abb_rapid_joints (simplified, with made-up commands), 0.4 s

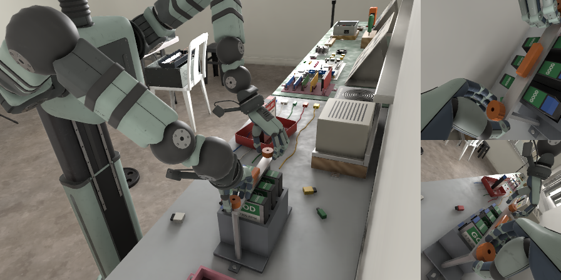R joints 120 17 15 88 -19 -39 -89, 506 -113 188, -1 0 -100, -7 100 0, 35, tips 12 16 104, 18 63 105, 4 64 105, -11 64 102. L joints 125 14 35 114 29 20 -12, 508 89 188, -1 0 -100, -98 22 1, 35, tips 13 -16 105, 18 -63 106, 3 -64 105, -11 -64 102. Torso joints 817. Base. Camera 758 -570 650, -46 73 -51, 87 48 -11
T_ROB_R: MoveAbsJ [120.3,17.1,15.4,88.2,-18.6,-38.7,-88.6], v10, fine, tool0;
T_ROB_R: g_MoveTo 35.1;
T_ROB_R: Set_thumb [12.4,15.7,104.3];
T_ROB_R: Set_index [17.6,63.1,105.2];
T_ROB_R: Set_middle [3.6,63.6,105.3];
T_ROB_R: Set_ring [-10.9,63.7,102.5];
T_ROB_L: MoveAbsJ [125.2,14.0,35.1,114.1,29.4,20.0,-12.2], v10, fine, tool0;
T_ROB_L: g_MoveTo 35.1;
T_ROB_L: Set_thumb [13.1,-15.6,104.5];
T_ROB_L: Set_index [17.9,-63.1,105.8];
T_ROB_L: Set_middle [3.2,-63.6,105.4];
T_ROB_L: Set_ring [-11.0,-63.7,101.7];
Set_torso [817.0];
Set_base [0.0,0.0,0.0];

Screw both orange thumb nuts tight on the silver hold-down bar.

T_ROB_R: MoveAbsJ [109.6,7.4,14.2,63.4,-30.8,-73.2,-109.2], v300, fine, tool0;
T_ROB_R: g_MoveTo 25.4;
T_ROB_R: Set_thumb [12.4,20.2,104.3];
T_ROB_R: Set_index [17.6,58.1,105.2];
T_ROB_R: Set_middle [3.6,59.1,105.3];
T_ROB_R: Set_ring [-10.9,57.1,102.5];
T_ROB_L: MoveAbsJ [120.5,-3.5,43.8,102.4,63.5,6.0,41.6], v200, fine, tool0;
T_ROB_L: g_MoveTo 23.9;
T_ROB_L: Set_thumb [12.6,-21.1,104.5];
T_ROB_L: Set_index [17.9,-56.4,105.8];
T_ROB_L: Set_middle [3.3,-57.9,105.4];
T_ROB_L: Set_ring [-10.0,-58.7,101.7];
Set_base [0.0,-0.1,0.0];
